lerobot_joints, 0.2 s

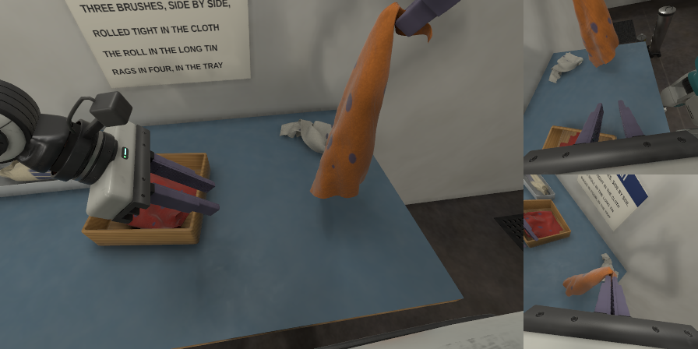R joints 141 59 -88 126 99 -96 24, 413 -235 434, 67 -2 -74, 50 -73 47, 3. L joints 72 51 -67 126 91 -65 -13, 387 38 190, 11 -62 -78, -99 -10 -6, 36. Torso joints 375. Base. Head -10 50. Camera 145 -14 520, 63 -11 -76, -18 -98 0
{"right_j1.pos": 140.6, "right_j2.pos": 59.3, "right_j3.pos": -88.0, "right_j4.pos": 126.1, "right_j5.pos": 98.6, "right_j6.pos": -96.1, "right_j7.pos": 23.9, "right_grip.pos": 2, "left_j1.pos": 71.5, "left_j2.pos": 50.7, "left_j3.pos": -66.6, "left_j4.pos": 126.2, "left_j5.pos": 90.6, "left_j6.pos": -65.4, "left_j7.pos": -13.3, "left_grip.pos": 28, "t1.pos": 375.2, "forward.pos": 0.0, "left.pos": 0.0, "turn_left.pos": 0.0, "pan.pos": -10.1, "tilt.pos": 49.9}

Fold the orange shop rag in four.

{"right_j1.pos": 140.5, "right_j2.pos": 59.1, "right_j3.pos": -88.2, "right_j4.pos": 126.2, "right_j5.pos": 98.4, "right_j6.pos": -96.2, "right_j7.pos": 24.2, "right_grip.pos": 3, "left_j1.pos": 71.5, "left_j2.pos": 50.7, "left_j3.pos": -66.6, "left_j4.pos": 126.2, "left_j5.pos": 90.8, "left_j6.pos": -65.4, "left_j7.pos": -13.5, "left_grip.pos": 28, "t1.pos": 375.2, "forward.pos": 0.0, "left.pos": 0.0, "turn_left.pos": 0.0, "pan.pos": -10.2, "tilt.pos": 49.9}
